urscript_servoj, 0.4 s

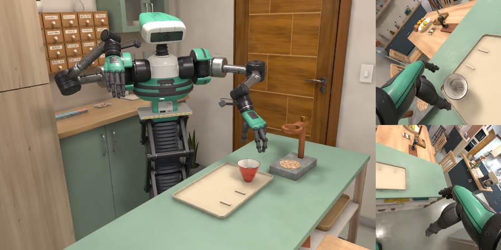R joints 85 60 -46 114 -108 101 -136, 464 -245 397, 0 0 -100, 100 0 0, 96, tips 15 -12 123, 21 106 124, 4 106 125, -13 107 122, -28 104 102. L joints 91 50 -95 92 55 -66 66, 600 249 161, 0 0 -100, -96 -27 0, 96, tips 15 10 123, 24 -103 125, 6 -104 125, -10 -40 66, -21 -39 60. Torso joints 337. Base. Camera 1775 -295 674, -92 22 -31, 24 97 -3
servoj([1.4754, 1.0477, -0.8094, 1.9855, -1.8892, 1.7563, -2.3795]) # right
rq_move(0) # right
set_thumb([0.015, -0.012, 0.123]) # right
set_index([0.021, 0.106, 0.124]) # right
set_middle([0.004, 0.106, 0.125]) # right
set_ring([-0.013, 0.107, 0.122]) # right
set_little([-0.028, 0.104, 0.102]) # right
servoj([1.5799, 0.8810, -1.6517, 1.5988, 0.9582, -1.1479, 1.1489]) # left
rq_move(0) # left
set_thumb([0.015, 0.010, 0.123]) # left
set_index([0.024, -0.103, 0.125]) # left
set_middle([0.006, -0.104, 0.125]) # left
set_ring([-0.010, -0.040, 0.066]) # left
set_little([-0.021, -0.039, 0.060]) # left
set_torso([0.337])
set_base([0.000, 0.000, 0.0000])

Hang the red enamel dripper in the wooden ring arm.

servoj([1.4703, 1.0504, -0.8103, 1.9886, -1.8899, 1.7519, -2.3781]) # right
servoj([1.5205, 0.7914, -1.6926, 1.5356, 0.8737, -1.1615, 1.3262]) # left
set_index([0.024, -0.104, 0.125]) # left
set_ring([-0.010, -0.040, 0.065]) # left
set_torso([0.339])
set_base([0.000, 0.000, -0.0004])
